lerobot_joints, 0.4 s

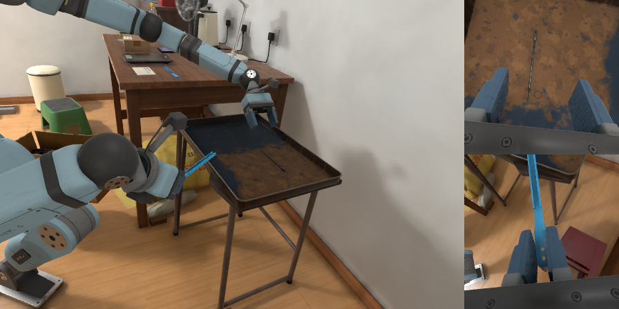R joints 33 -4 -37 85 50 -74 141, 595 126 758, 10 76 -64, 99 -13 0, 14. L joints 44 66 -59 66 130 -46 105, 657 613 711, 55 -53 -65, -69 -72 0, 71. Torso joints 161. Camera 831 -260 1083, -26 83 -50, 93 35 9
{"right_j1.pos": 32.6, "right_j2.pos": -3.6, "right_j3.pos": -37.0, "right_j4.pos": 84.9, "right_j5.pos": 49.7, "right_j6.pos": -73.8, "right_j7.pos": 140.6, "right_grip.pos": 15, "left_j1.pos": 43.9, "left_j2.pos": 66.4, "left_j3.pos": -59.2, "left_j4.pos": 66.3, "left_j5.pos": 129.8, "left_j6.pos": -46.3, "left_j7.pos": 105.0, "left_grip.pos": 75, "t1.pos": 160.9}

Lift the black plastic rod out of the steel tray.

{"right_j1.pos": 32.6, "right_j2.pos": -3.6, "right_j3.pos": -36.9, "right_j4.pos": 84.9, "right_j5.pos": 49.7, "right_j6.pos": -73.8, "right_j7.pos": 140.6, "right_grip.pos": 0, "left_j1.pos": 43.1, "left_j2.pos": 66.0, "left_j3.pos": -59.1, "left_j4.pos": 65.7, "left_j5.pos": 129.9, "left_j6.pos": -45.1, "left_j7.pos": 105.1, "left_grip.pos": 75, "t1.pos": 161.0}
